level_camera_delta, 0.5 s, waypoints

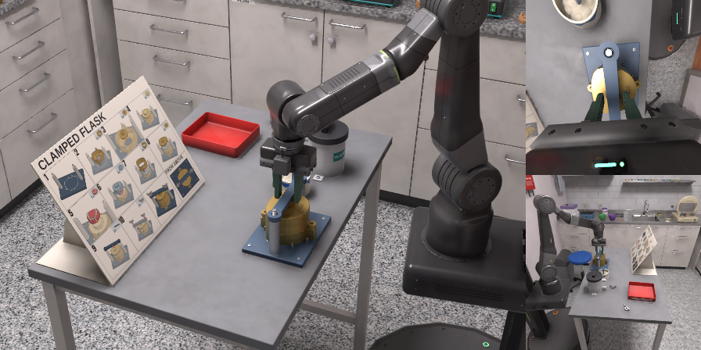R 47 949 1362, 0 100 0, 92 0 -39, 34. Camera 1063, 0 55 83, 100 1 0

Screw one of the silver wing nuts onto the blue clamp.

R486469522499487501500
